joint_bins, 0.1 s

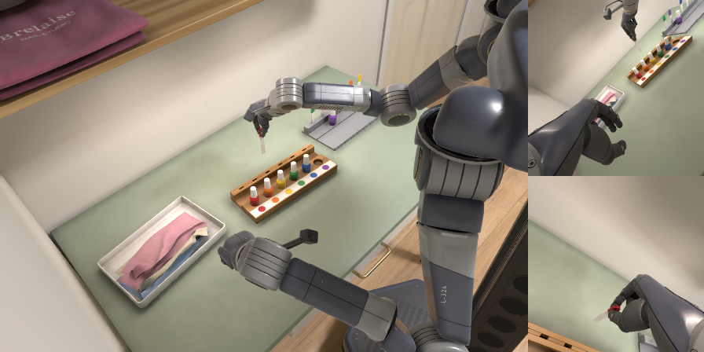R joints -4 45 -38 68 -11 -84 61, 626 -61 146, 9 -4 -99, 91 -41 10, 0, tips 15 41 124, 16 54 126, 7 45 63, -10 43 56, -22 42 51. L joints 106 40 -82 108 69 -76 -39, 393 349 158, 8 -4 -100, -86 50 -9, 21, tips 15 -28 124, 23 -65 125, 6 -65 125, -10 -40 66, -21 -39 59. Torso joints 615. Base. Camera 64 702 895, 43 -57 -70, -84 -53 -8

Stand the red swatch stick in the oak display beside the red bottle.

119 134 126 117 130 128 136 0 128 128 128 128 128 128 128 128 128 128 128 128 128 128 128 128 128 128 128 128 128 128 57 128 128 128 128 128 128 128 128 128 128 128 128 128 128 128 128 128 128 128
